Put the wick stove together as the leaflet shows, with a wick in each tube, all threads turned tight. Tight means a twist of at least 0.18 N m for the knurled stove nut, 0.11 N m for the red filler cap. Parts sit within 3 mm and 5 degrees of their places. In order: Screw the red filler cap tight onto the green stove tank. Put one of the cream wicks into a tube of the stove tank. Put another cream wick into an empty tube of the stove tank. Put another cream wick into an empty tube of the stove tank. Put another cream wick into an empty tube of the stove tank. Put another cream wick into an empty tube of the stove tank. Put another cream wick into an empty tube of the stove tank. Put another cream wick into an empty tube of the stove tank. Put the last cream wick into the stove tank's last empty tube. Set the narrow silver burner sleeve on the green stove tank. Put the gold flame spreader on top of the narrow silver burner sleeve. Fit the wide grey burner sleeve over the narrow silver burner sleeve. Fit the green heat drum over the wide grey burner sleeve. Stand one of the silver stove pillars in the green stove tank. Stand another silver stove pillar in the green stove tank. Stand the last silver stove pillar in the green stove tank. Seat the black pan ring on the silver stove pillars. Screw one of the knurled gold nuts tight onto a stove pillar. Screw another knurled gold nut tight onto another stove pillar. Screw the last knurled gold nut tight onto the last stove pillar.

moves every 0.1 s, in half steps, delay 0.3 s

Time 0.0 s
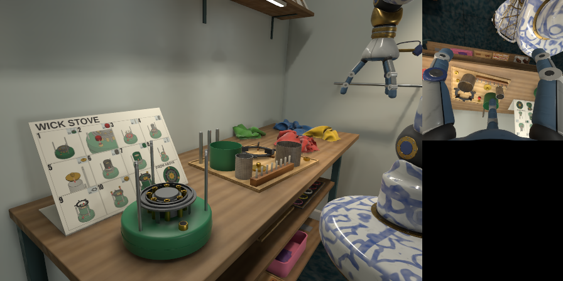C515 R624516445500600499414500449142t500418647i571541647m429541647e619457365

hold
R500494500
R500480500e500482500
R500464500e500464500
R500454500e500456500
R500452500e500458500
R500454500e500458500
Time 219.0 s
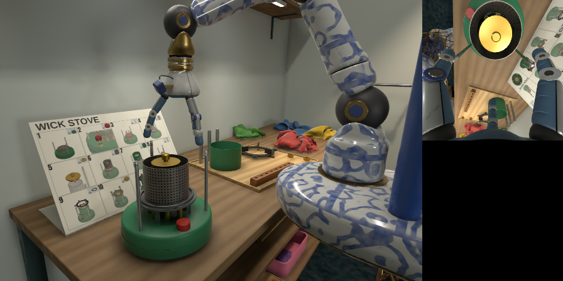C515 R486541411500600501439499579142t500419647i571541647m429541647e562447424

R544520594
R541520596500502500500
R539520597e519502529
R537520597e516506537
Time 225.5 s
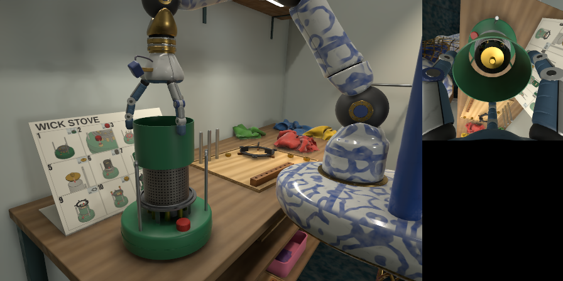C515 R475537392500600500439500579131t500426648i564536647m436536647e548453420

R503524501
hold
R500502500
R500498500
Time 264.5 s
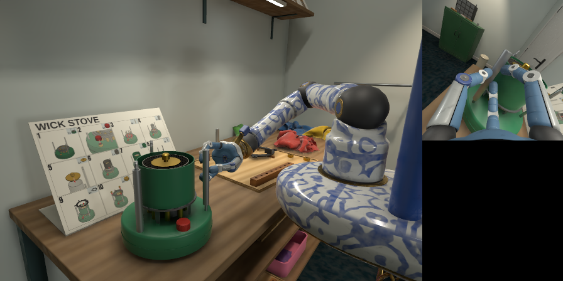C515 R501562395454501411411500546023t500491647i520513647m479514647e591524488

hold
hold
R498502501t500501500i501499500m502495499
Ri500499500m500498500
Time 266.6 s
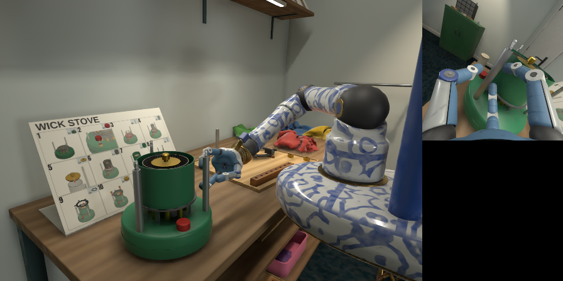C515 R501565396454501411411500546041t500472647i525514647m476514646e592524488

R518422533
R512412519
R509426511502500499500
R507446512506500498500
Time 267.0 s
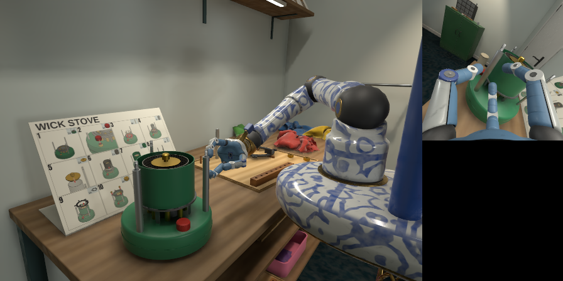C515 R506557406453502412412500547040t500472647i525514647m476514646e600511487

R505460511517500493500
R504470509527500486500
R505476507532498484500
R505476507532498484500
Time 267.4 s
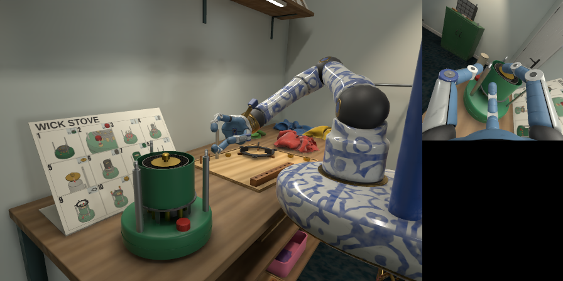C515 R508543409453507412412500547040t500472647i525514647m476514646e605494482

R506476508532500482500
R506478508532500482500
R506480508532500484500
R504480509532500484500
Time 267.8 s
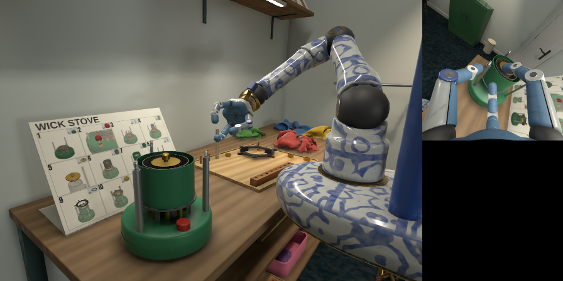C515 R509538411456534417411500546040t500472647i525514647m476514646e604470468

R507480510532500484500
R505480511532500484500
R505480511532500482500
R506480508533498482500
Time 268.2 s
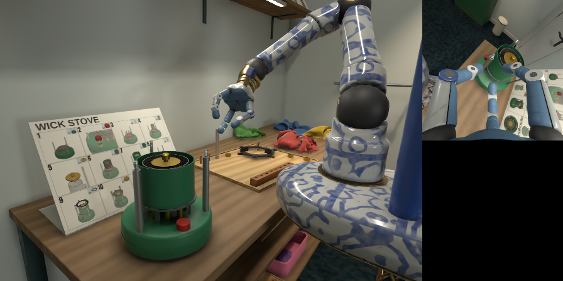C515 R511535414462559429412500547040t500472647i525514647m476514646e602452447

R506482508533498482500
R506482508532500482500
R507482510532500482500
R507482510532500484500
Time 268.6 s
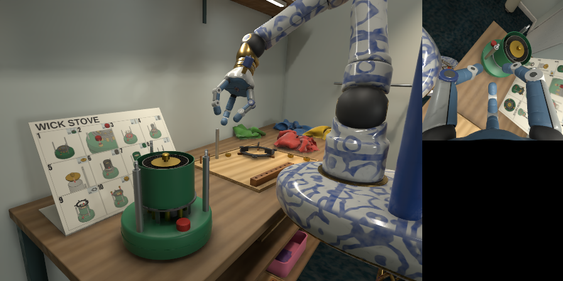C515 R512531417471579446411499546040t500472647i525514647m476514646e598442426

R506482508534500483500
R506482508533500482500
R504482509533500482500
R504484509532500482500e486498497
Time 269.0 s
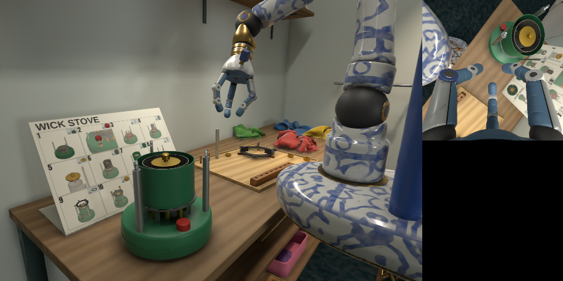C515 R514527420482593468412499547040t500472647i525514647m476514646e599441419

R505486507528500484500e486500504
R503488507523500488500e487500499
R502494504515500494500
hold
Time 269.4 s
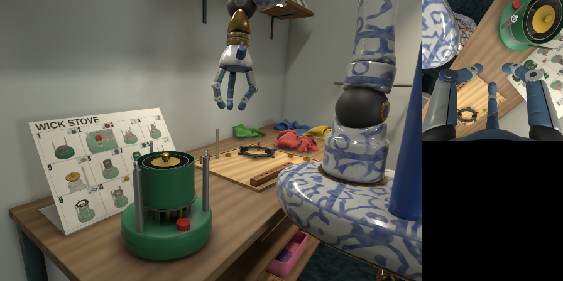C515 R516524423495600492412500547040t500472647i525514647m476514646e596440418

hold
hold
hold
Re499500509
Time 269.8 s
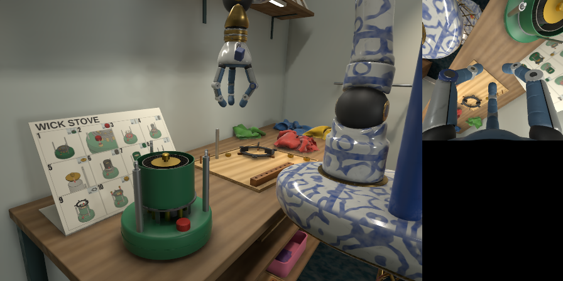C515 R516523424499600501412499547040t500472647i525514647m476514646e595440418

Re501502517
R500498500t500501500i498499500m501500500e500504522
R500494511t500505500i495497500m504498500e501504517
R498488527e499502509
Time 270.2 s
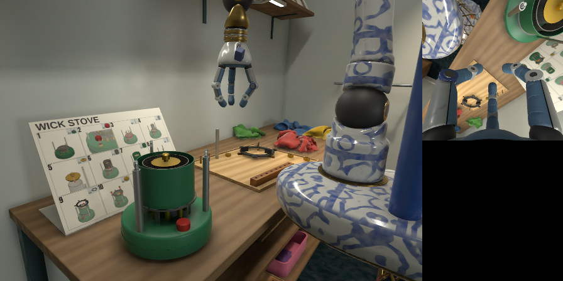C515 R516523424499600501412499547040t500472647i525514647m476514646e595441419

R498492551t500504499i495497498m504497499
R495504576t500501500i499499500m501500500
R495514585501498497500t500501500m501500500
R492520579e456496469
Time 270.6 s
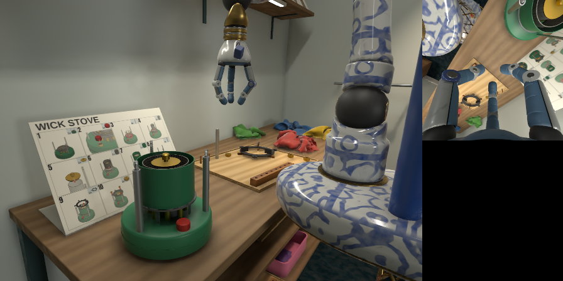C515 R516521430499600500411499547031t500476646i520511647m480512646e595441422

R493520577503500501500e465500495
R494520587e487512557
R494528598
R493534601500498500500
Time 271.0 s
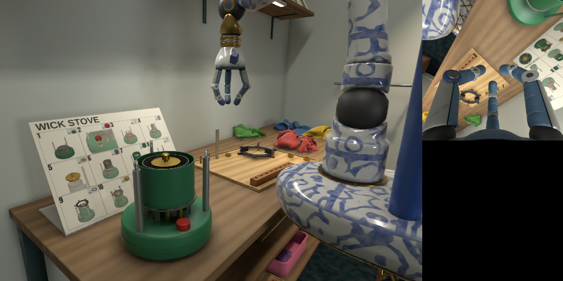C515 R515525447500600500411500546030t500477646i520511647m480512646e588441418

R492534599
R494534598
R493536601
R492536599
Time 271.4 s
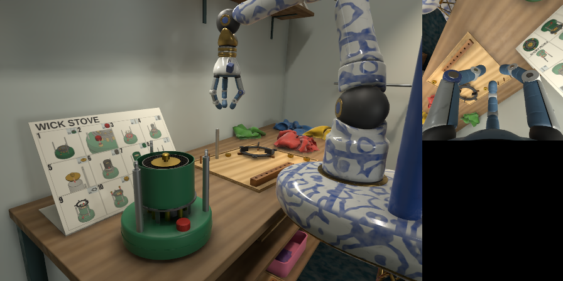C515 R514531468501600499411501545030t500477646i520511647m480512646e586447440

R494536598e487550566
R494536598e486552565
R495538600e482554560
R494538598503498501500
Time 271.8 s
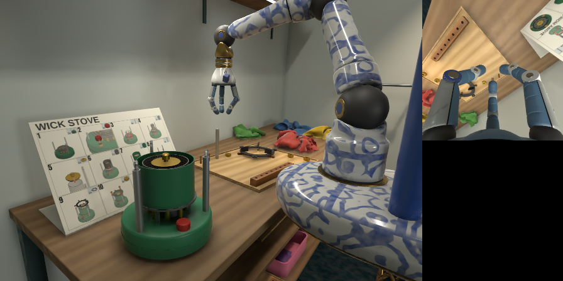C515 R512539490501600499411501545030t500477646i520511647m480512646e583457456

R492538599
R494540598
R495544596
R494542587
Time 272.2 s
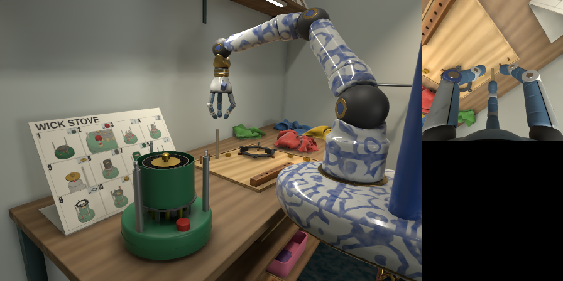C515 R511547511501600499410501544030t500477646i520511647m480512646e578470468

R493540575
R496536552
R498528531
R500516515
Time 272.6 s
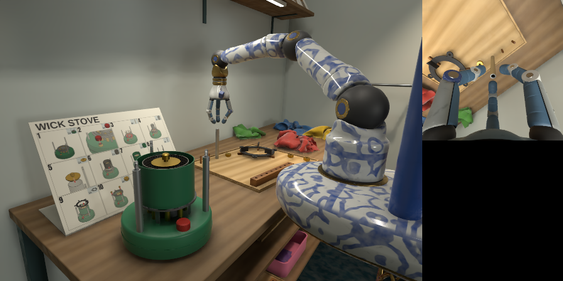C515 R510556530501600499410501544030t500477646i520511647m480512646e569485476

hold
R498500501
hold
hold
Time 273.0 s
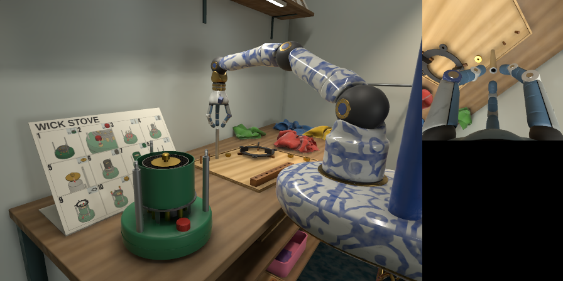C515 R510560534501600500410501544030t500477646i520511647m480512646e567490477

hold
R499514498t500505500i495497499m503498500
R497528499
R498530501t500505500i495498500m504497500
R498524501t500505500i496498500m504497500
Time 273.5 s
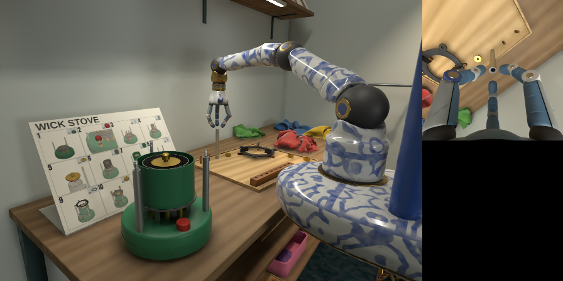C515 R510560534500600500410500544030t500477646i520511647m481512646e567490478

R499512498t500505500i496498500m504498500
Rt500505500i496498500m504498500
R500500500t500505500i496498500m504498500
Rt500501500i499500500m500499500
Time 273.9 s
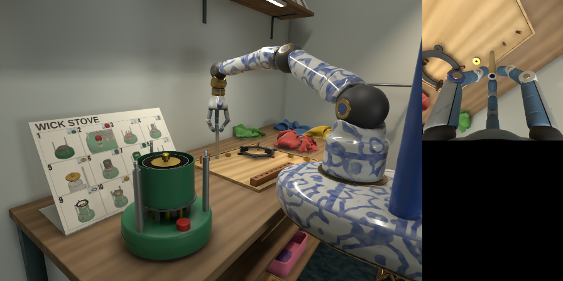C515 R509566534500600500410500544018t500484647i515508647m485509646e567492478

R500500500t500504498i495497497m505497497
Rt500508495i490494493m510494493
Rt500511494i486492492m514492492
R500496500
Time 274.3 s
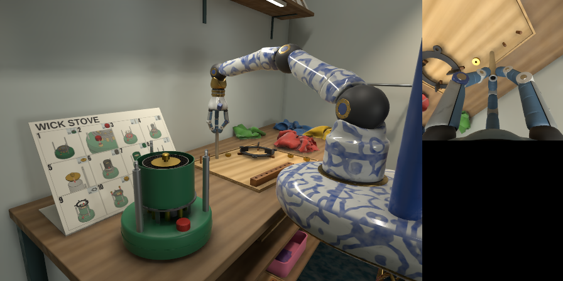C515 R509566534500600500410500544013t500487647i513508647m486508647e567492478

R500482500i488492493
R500464500t500509495e504494498
R502450499
R500442496498498501500
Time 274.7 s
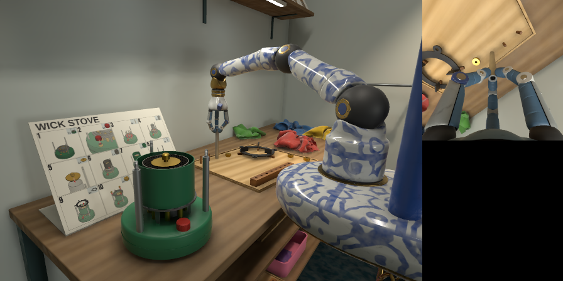C515 R509566534500600500410500544010t500488646i511507646m488507646e567491478

R491442480498496501500
R482448458500494500500
R475450435500492500500
R468450418500490500500
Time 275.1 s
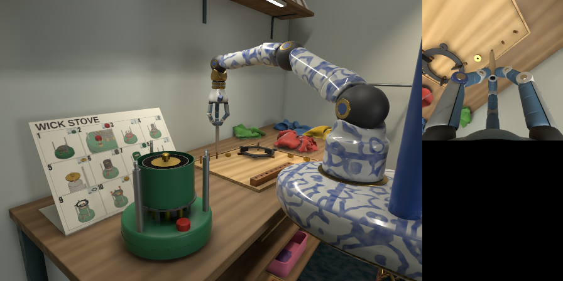C515 R509555533500600500410500543010t500488646i511506646m488507646e567487476

R464454409500490500500
R463456407497490499500
R462458405497488499500e496466471
R462462405498488501500
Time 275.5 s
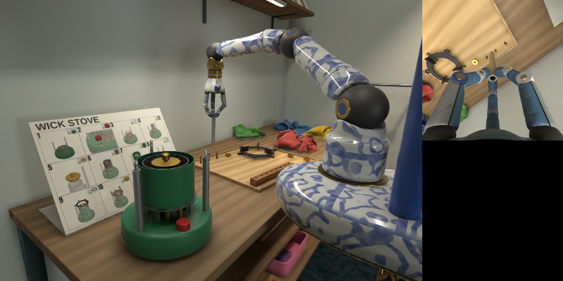C515 R503544519500600501407500537010t500488646i511506646m488507646e569475469

R462462405498490501500
R462462405497490499500
R461464403497488499500
R462464405498488501500
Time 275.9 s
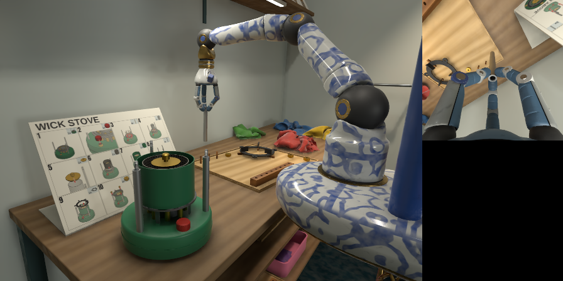C515 R495536498500600501404500530010t500488646i511506646m488507646e568467462

R462464405500490500500t500510495m511493494e481484471
R461466403500490500500
R462468405497490499500
R461466403497488499500
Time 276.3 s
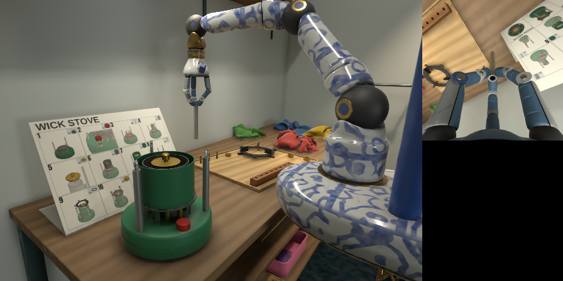C515 R486528478500600500402500522010t500488646i511506646m488507646e564462455

R462466405498488501500
R462466405500490500500
R464468404500490500500e462502471
R461470403498490501500
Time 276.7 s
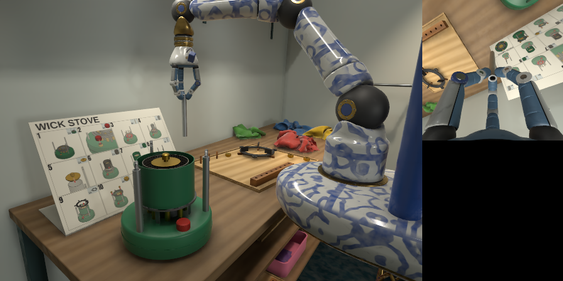C515 R477521457501600500401501513011t500488646i511506646m488507646e557460447

R461470403498488501500
R462474405500488500500
R464480411500490500500
R469486422498492501500
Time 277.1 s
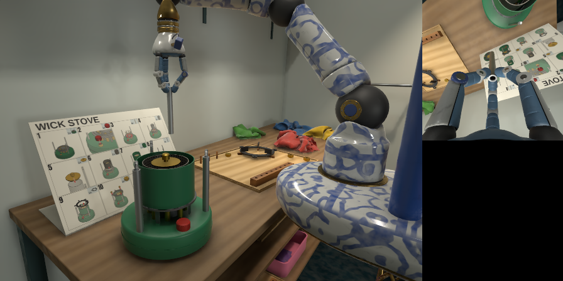C515 R469514436500600500400500506011t500488646i511506646m488507646e548461440

R479496446498494501500
R487506469
R495506487
R498502496
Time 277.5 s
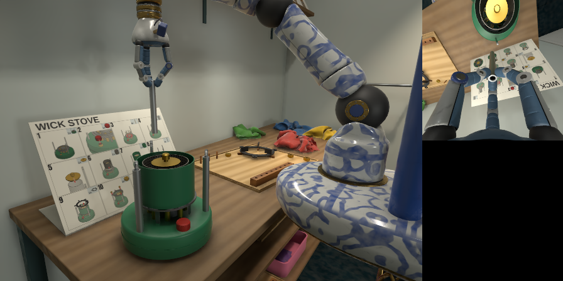C515 R461510418501600500400501499011t500488646i511506646m488507646e539463431

hold
hold
hold
R507502495501498502500
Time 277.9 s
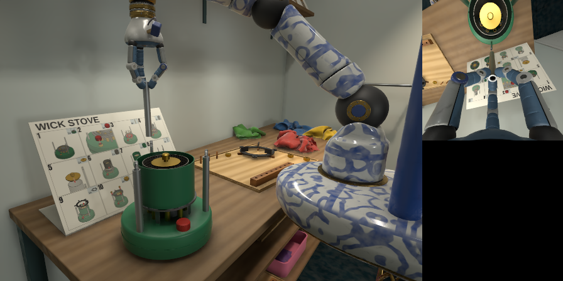C515 R460511415500600500400500498011t500488646i511506646m488507646e538464431

R511504489503498501500e510494504
R512504488503500501500e510494504
R509506490
R506508493501500502500
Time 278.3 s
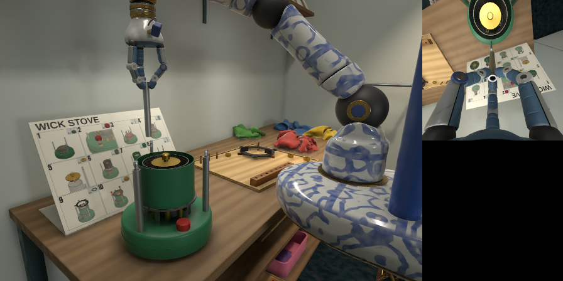C515 R461512414500600500400500497011t500488646i511506646m488507646e540463431

R503510497
R500514500
R501516502
hold
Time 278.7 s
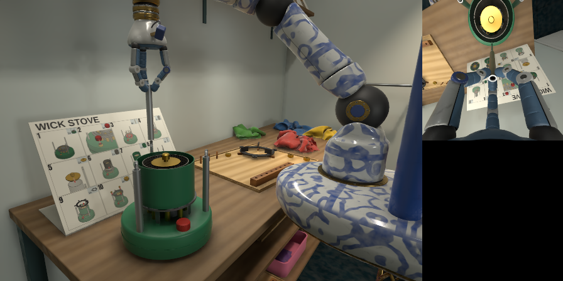C515 R462514412499600502400499497011t500488646i511506646m488507646e541461432

hold
hold
R500518500
R500538500
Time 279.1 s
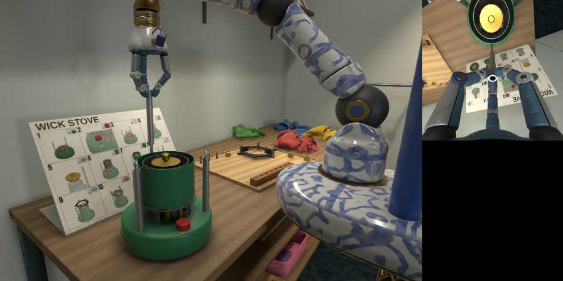C515 R463516412499600501400499497011t500488646i511506646m488507646e542462432

R500558500
R500570500
R500580500e491518519
R500584500e489520520
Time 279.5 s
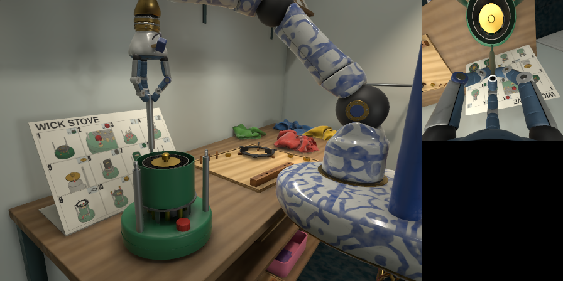C515 R462522412499600502400499497011t500488646i511506646m488507646e542462434

R500580500e487518516
R500572500e488518512
R500556500i489492493m511492493e489516509
R500542500
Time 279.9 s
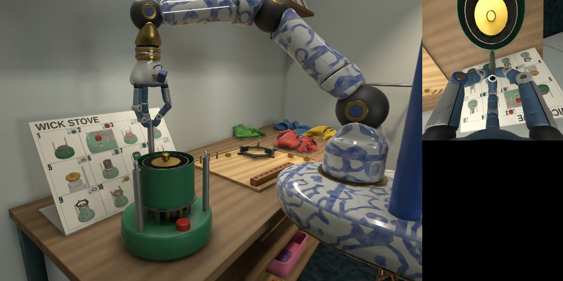C515 R462540412499600502400499497011t500488646i511506646m488507646e539466437

R502528499
R502520499
R500510500500502500500
hold
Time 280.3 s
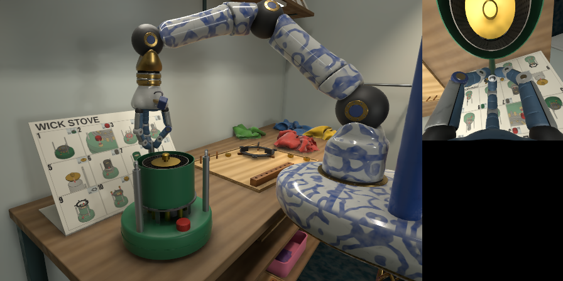C515 R463551412499600501400499497010t500487646i511506646m488507646e537469439

R500500500500500500500
hold
Rt500508496i491494495m509495495
Rt500503499i497498499m503498499
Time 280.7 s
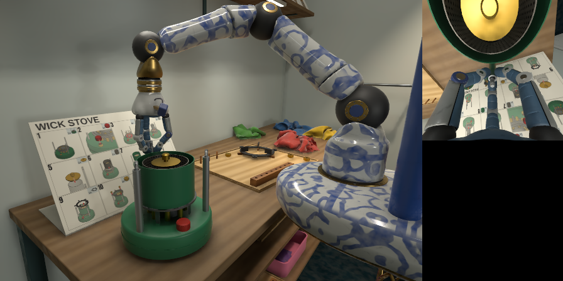C515 R463553412499600501400499498011t500487646i511506646m488507646e537470439

R500498500t500499500i501500500m499500500
R500496500t500499500i501501500m499500500
R500494500t500498500i502501500m499501500
R500478500t500498499m498501499
R502462499t500494500i505503500m495503500
R502454499t500488500i510506500m490506500
R503452503t500484501i514508501m486508501
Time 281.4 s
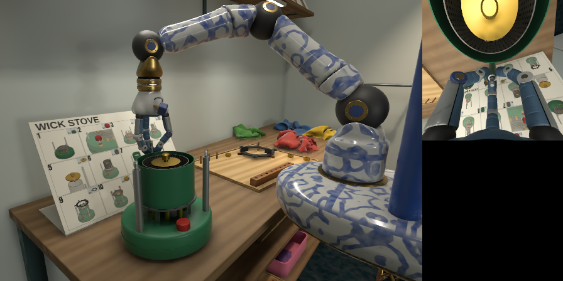C515 R462552412499600501400499498015t500485646i513507646m486508646e537469438

R512462519t500482500i516510500m484510500
R527478538500498500500t500482500i517510500m483510500e535482520
R545494559501496502500t500482500i517510500m483510500e552480535
R556506576501496502500t500482500i517510500m483510500
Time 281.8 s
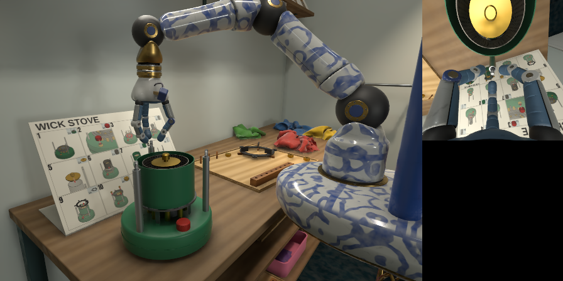C515 R463542413499600501400499498040t500471647i524513647m475514646e541465438

R564512584499496503500t500481500i517510500m483510500
R565516587t500481500i517510500m483510500
R565518587500496500500t500484500i515509500m486508500
R563520588501496502500e567492530
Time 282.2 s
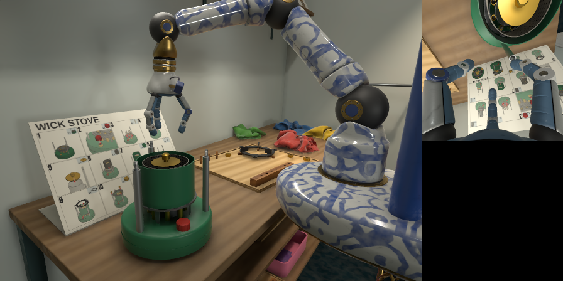C515 R473542427497600502400497495086t500449647i543525647m455526647e554460445

R565522587e565496531
R565522587501498502500
R565522587501496502500
R565524587500496500500
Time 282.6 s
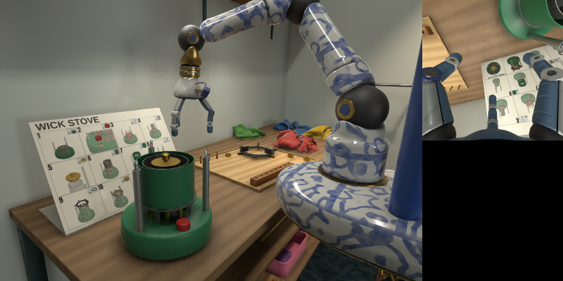C515 R488546446495600501400495492123t500431647i560535647m440535647e570457451

R563524588500496500500e555512527
R565526587501496502500e556516529
R565524587e554516525
R564524586501498502500
